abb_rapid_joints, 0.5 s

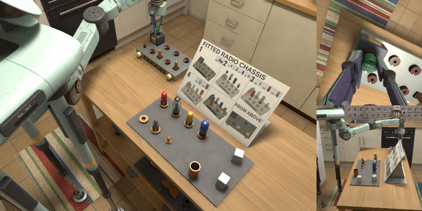R joints -17 102 89 46 82 99 148, 901 -74 143, 0 0 -100, 4 -100 0, 26. Torso joints 617. Base. Camera -177 -581 908, 57 27 -77, 42 -91 0
MoveAbsJ [-17.1,101.8,89.4,45.6,81.8,98.5,148.3], vmax, fine, tool0;
g_MoveTo 25.7;
Set_torso [617.2];
Set_base [0.0,0.0,0.0];

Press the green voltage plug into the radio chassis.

MoveAbsJ [-16.9,101.9,89.4,45.3,81.8,98.7,148.5], vmax, fine, tool0;
g_MoveTo 36.9;
